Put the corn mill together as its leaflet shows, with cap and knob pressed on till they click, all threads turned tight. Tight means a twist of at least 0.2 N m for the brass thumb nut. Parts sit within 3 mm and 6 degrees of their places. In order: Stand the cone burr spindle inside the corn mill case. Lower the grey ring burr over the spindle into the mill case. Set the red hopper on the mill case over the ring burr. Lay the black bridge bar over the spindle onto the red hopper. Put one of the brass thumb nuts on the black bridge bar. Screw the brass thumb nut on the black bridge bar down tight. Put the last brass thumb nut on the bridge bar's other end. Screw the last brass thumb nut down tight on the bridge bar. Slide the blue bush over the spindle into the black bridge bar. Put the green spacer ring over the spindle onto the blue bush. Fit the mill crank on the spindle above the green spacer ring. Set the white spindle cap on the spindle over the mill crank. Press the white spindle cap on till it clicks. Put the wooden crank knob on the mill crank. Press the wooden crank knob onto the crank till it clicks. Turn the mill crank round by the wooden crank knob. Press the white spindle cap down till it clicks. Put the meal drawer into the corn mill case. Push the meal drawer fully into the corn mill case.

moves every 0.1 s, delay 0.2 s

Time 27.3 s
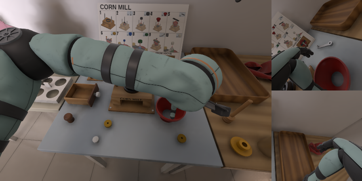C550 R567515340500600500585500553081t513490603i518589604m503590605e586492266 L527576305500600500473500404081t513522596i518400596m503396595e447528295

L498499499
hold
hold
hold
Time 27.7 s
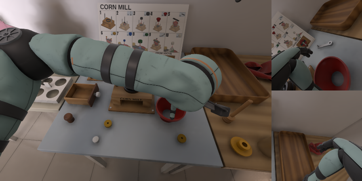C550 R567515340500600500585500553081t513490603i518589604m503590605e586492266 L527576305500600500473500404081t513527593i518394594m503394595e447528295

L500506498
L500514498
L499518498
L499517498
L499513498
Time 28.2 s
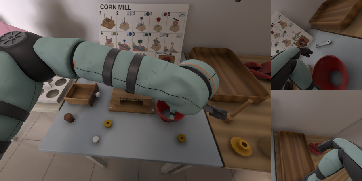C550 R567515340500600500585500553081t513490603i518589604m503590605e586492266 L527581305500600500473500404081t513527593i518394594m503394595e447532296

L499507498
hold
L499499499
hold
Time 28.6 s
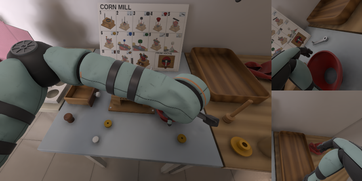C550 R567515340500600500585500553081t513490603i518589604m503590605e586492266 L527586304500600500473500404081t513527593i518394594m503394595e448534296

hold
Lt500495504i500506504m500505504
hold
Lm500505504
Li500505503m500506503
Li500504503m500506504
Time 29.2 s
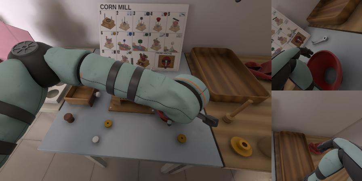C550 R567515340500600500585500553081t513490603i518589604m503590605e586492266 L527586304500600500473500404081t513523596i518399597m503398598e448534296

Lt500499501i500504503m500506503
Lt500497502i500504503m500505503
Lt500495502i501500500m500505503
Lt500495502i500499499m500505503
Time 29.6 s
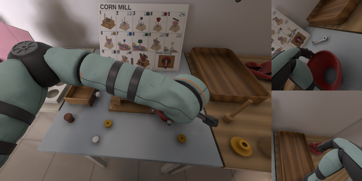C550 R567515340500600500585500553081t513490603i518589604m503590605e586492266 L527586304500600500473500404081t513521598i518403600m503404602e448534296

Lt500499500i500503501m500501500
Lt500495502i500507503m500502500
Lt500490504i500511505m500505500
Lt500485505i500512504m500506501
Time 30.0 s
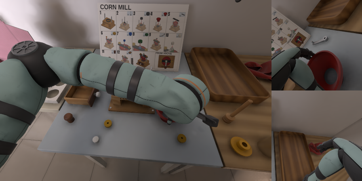C550 R567515340500600500585500553081t513490603i518589604m503590605e586492266 L527586304500600500473500404081t513519599i518404600m503406604e448534296

hold
L499491499t500484505i499512504m500507502
L499476500
L499461500
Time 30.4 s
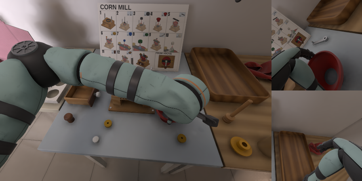C549 R567515340500600500585500553081t513490603i518589604m503590605e586492266 L527586304500600500473500404081t513518599i518406602m503407604e448534296

L497451500500501500500e495477496
L495446501
L494446502
L492447504
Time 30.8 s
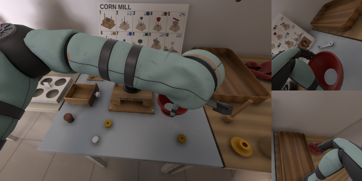C550 R567514340500600500585500553081t513490603i518589604m503590605e586492266 L527568304500600500472500404081t513517600i518406602m503407604e445522294

L490447506500500500500
L486448508
L482451510e489486494
L477455513
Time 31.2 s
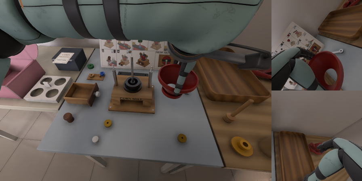C550 R567514340500600500585500553081t513490603i518589604m503590605e586492266 L523545307500600500472500404081t513517600i518406602m503407604e441509289

L472459517500500500500
L467467521
L462479524t498486504m501508501
L460494525
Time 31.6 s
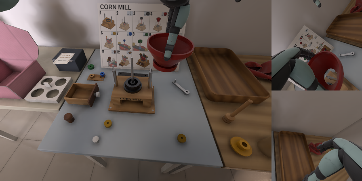C550 R567515340500600500585500553081t513490603i518589604m503590605e586492266 L513527314500600499471499404081t513517600i518406602m503407604e433506287

L461511524
L470523518500501500500
L484529509e483527508
L495530502e493525508
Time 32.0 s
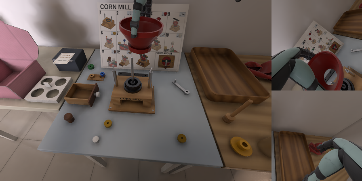C550 R567514340500600500585500553081t513490603i518589604m503590605e586492266 L496528325501600499471499404081t512517600i518406602m503407604e420513288

L499529499
L500527497
L500529497
L500527499
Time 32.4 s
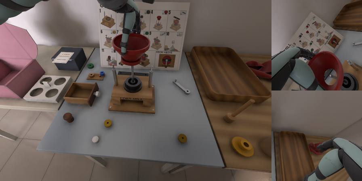C550 R567514340500600500585500553081t513490603i518589604m503590605e586492265 L494541327500600499471500404081t512517600i518406602m503407604e416522290

L500525499
L500520499
L500514498t500485504
L500507498
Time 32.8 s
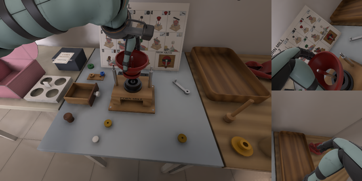C550 R567514340500600500585500553081t513490603i518589604m503590605e586492266 L494554327500600499471499404081t512517600i518406602m503407604e415528292

hold
hold
hold
L499499498500500499500
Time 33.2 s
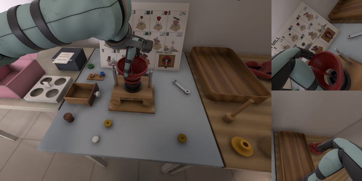C550 R567514340500600500585500553081t513490603i518589604m503590605e586492266 L494557327500600499471499404081t512517600i518406602m503407604e415529292

L499500498501500498500
L499502498501500498500
L500505498
L500507499
L500507499
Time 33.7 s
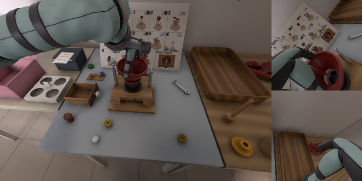C550 R567514340500600500585500553081t513490603i518589604m503590605e586492266 L494558326503600500471501404081t512517600i518406602m503407604e413531292

L500506499
L499506499
L499503499
hold
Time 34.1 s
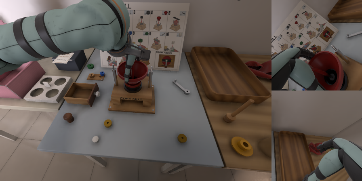C550 R567514340500600500585500553081t513490603i518589604m503590605e586492266 L494562326503600500471501404081t512517600i518406602m503407604e413534292

L500498498
hold
Lt501489503i499509503m501506501
Lt500497501i500503501m500502500
Lt500501500i500499500m500499500
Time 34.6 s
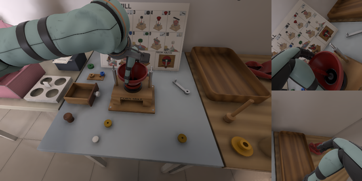C550 R567514340500600500585500553081t513490603i518589604m503590605e586492266 L494563326503600500471501404081t513517600i518406602m503407604e413534292

L499497499t499502499i500499499m500499499
L499494499t499502498i500499499m500499499
L500486499t499502498i500498498m500498498
L500478499t500505497i500493495m500493496
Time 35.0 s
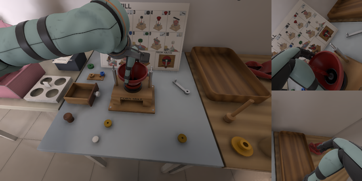C550 R567514340500600500585500553081t513490603i518589604m503590605e586492266 L494562326503600500471501404081t513519599i518404601m503405603e413533292

L497474497t499507495i500491493m500491493
L492473494t499505496
L479478488t500502498e483491491
L466485481t501500500e472496486
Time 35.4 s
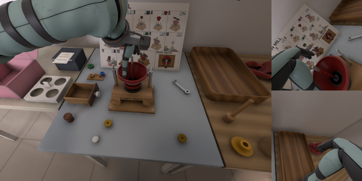C550 R567514340500600500585500553081t513490603i518589604m503590605e586492266 L492552326503600500471501404081t512525595i518398597m503397597e412527291

L457489477500499501500
L454492475
L453494474499499501500
L453496474
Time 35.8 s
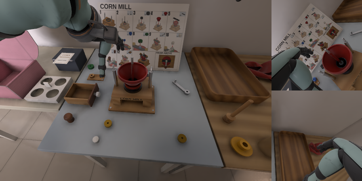C550 R567514340500600500585500553081t513490603i518589604m503590605e586492266 L475548317502600501471501404081t513525595i518396595m503396596e397525282

L453498474499499501500
L454499475499499502500
L461503478
L470506483
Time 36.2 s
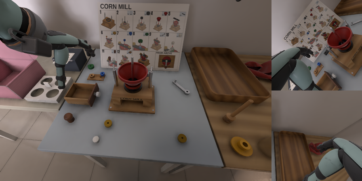C550 R567514340500600500585500553081t513490603i518589604m503590605e586492266 L455547306501600501473501404081t513525595i518396595m503396596e379524263

L483504490
hold
hold
hold
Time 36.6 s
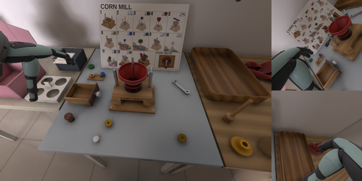C550 R567514340500600500585500553081t513490603i518589604m503590605e586492267 L447549302500600500473500404081t513525595i518396595m503396596e373524253

hold
hold
hold
L501499499
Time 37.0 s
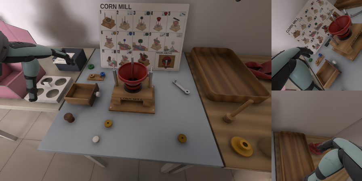C550 R567514340500600500585500553081t513490603i518589604m503590605e586492266 L447549302500600500473500404081t513525595i518396595m503396596e373524253

hold
hold
hold
B501501500
B505507500
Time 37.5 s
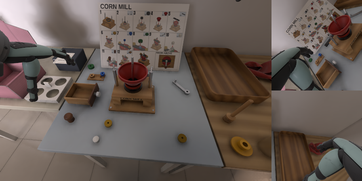C550 R567514340500600500585500553081t513490603i518589604m503590605e586492266 L447550302500600500473500404081t513525595i518396595m503396596e373524253

L500498499 B512518500
B521530500
B528539500
B531545500
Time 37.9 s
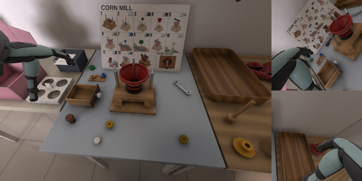C549 R567514341499600500585500553081t513490603i518589604m503590605e582493270 L446549302499600500473500404081t513525595i518396595m503396596e368524256

B531546500
B529542500
B525535500
B518525500
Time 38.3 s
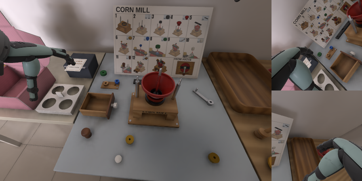C550 R567514340501600500585500553081t513490603i518589604m503590605e585492267 L447550302501600499473500404081t513525595i518396595m503396596e372524254

B508512500
hold
hold
hold
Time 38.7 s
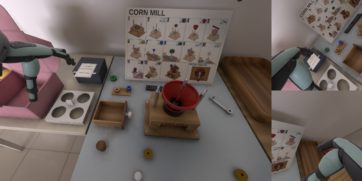C550 R568514339501600500585500553081t513490603i518589604m503590605e589492264 L448550301501600499473500404081t513525595i518396595m503396596e375523252

hold
hold
hold
hold
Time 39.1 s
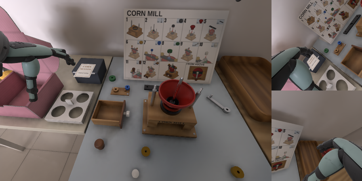C550 R567514340500600500585500553081t513490603i518589604m503590605e586492267 L447549302500600500473500404081t513525595i518396595m503396596e372524253

hold
hold
hold
hold
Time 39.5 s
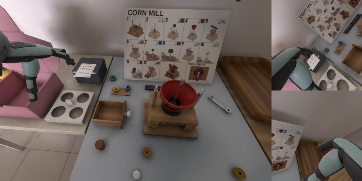C550 R567514340500600500585500553081t513490603i518589604m503590605e586492266 L447549302500600500473500404081t513525595i518396595m503396596e373524253

Ri501500500
Rm501500500
Ri502500500m502500500
hold
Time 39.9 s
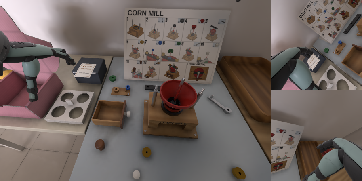C550 R567514340500600500585500553081t513490603i518589604m504590605e586492266 L447549302500600500473500404081t513525595i518396595m503396596e373524253

hold
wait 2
R497504496500505500500t500501500i500497501m500499500
R494510492499511499500t500506501i500491501m500493500
R491514491498515499500t500511501i500486501m500488500
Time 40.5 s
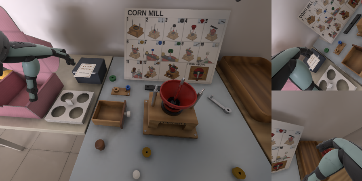C550 R566515340500600500586500551081t513490603i520589604m505590605e586492266 L447549302500600500473500404081t513525595i518396595m503396596e373524253

R489516490498517499500t500515501i500488500m500488500e484496505
R489517489498517500500t500513500i500490500m500488500e484497506
R490517489498517500500t500512500i500491500m500488500e483498507
R490518491498518500500t500505500i500495500m500493500e482500508
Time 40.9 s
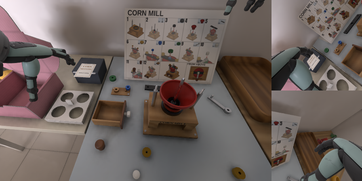C550 R562523336501600497596500528059t513504605i520574605m505577605e581490268 L447549302500600500473500404081t513525595i518396595m503396596e373524253

R490517492498518500500t500505500i500496500m500495500
R490518492498518500500t500504500i500499500
R490519492498518500500t501514498i500494499m500494498
R489519493497518500500t500501500i500499500m500499500
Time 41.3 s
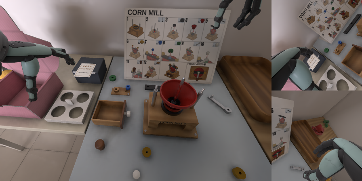C550 R557531332500600494600500501045t513511605i520568606m505569605e574490271 L447549302500600500473500404081t513525595i518396595m503396596e373524253

R489518494497518501500t500511498i500493499m500493499e483507512
R489519495498518501500t499494501i500502500m500501501e484508511
R490519495498517501500e485509511
R490519496498517501500t500493501
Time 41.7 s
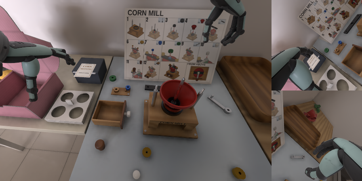C550 R552540330497600491596500473032t513519604i520563605m505564605e568493275 L447549302500600500473500404081t513525595i518396595m503396596e373524253

R490518497498518501500
R490520497498518501500
R490520498499518501500
R490519499499518502500e490516513
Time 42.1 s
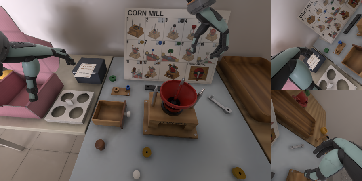C550 R547549329494599489585499448042t513512605i520567605m505566605e563498280 L447549302500600500473500404081t513525595i518396595m503396596e373524253

R489519500498517502500e488516511
R489519500499518502500
R490519501499518502500
R491519502499518502500e495521512
